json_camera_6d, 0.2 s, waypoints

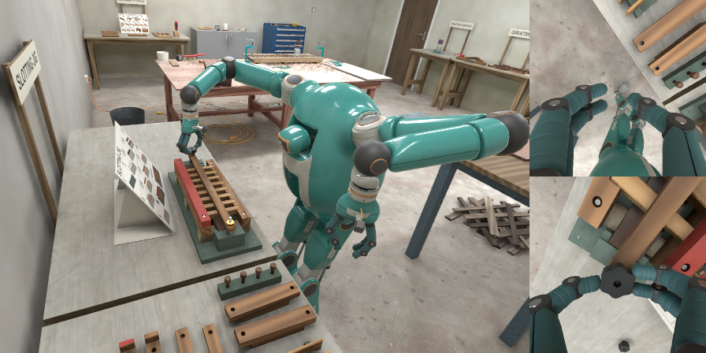R -301 -103 1316, -8 86 50, -46 41 -78, 33, tips 0 -27 130, 12 24 131, -12 23 131. L 195 166 753, -7 86 51, -96 -20 19, 25, tips 0 22 146, 12 -21 147, -12 -21 146. Base. Camera 721, 8 -86 -51
{"right": {"position": [-0.301, -0.103, 1.316], "rotation": [0.882, 0.297, -0.366, -0.464, 0.411, -0.785], "gripper": 0.033, "thumb": [0.000, -0.027, 0.130], "index": [0.012, 0.024, 0.131], "middle": [-0.012, 0.023, 0.131]}, "left": {"position": [0.195, 0.166, 0.753], "rotation": [-0.268, 0.472, -0.840, -0.961, -0.198, 0.195], "gripper": 0.025, "thumb": [0.000, 0.022, 0.146], "index": [0.012, -0.021, 0.147], "middle": [-0.012, -0.021, 0.146]}, "base": [0.000, 0.000, 0.000]}

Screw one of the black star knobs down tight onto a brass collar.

{"right": {"position": [-0.300, -0.109, 1.313], "rotation": [0.892, 0.288, -0.350, -0.445, 0.418, -0.792], "gripper": 0.040, "thumb": [0.000, -0.031, 0.130], "index": [0.012, 0.029, 0.131], "middle": [-0.012, 0.028, 0.131]}, "left": {"position": [0.195, 0.166, 0.753], "rotation": [-0.268, 0.472, -0.840, -0.961, -0.198, 0.195], "gripper": 0.025, "thumb": [0.000, 0.022, 0.145], "index": [0.012, -0.021, 0.147], "middle": [-0.012, -0.020, 0.146]}, "base": [0.000, 0.000, 0.000]}
